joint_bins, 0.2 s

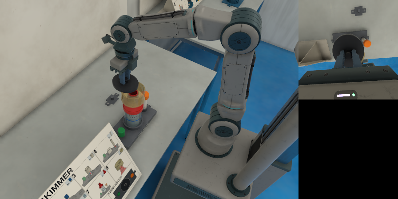R joints -10 5 -4 106 1 69 13, 468 44 1066, 1 1 -100, -13 -99 -1, 20. Torso joints 452. Base. Camera 136 618 1739, 23 -60 -77, -90 -42 6

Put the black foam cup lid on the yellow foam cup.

128 118 128 143 127 123 129 43 128 128 128 128
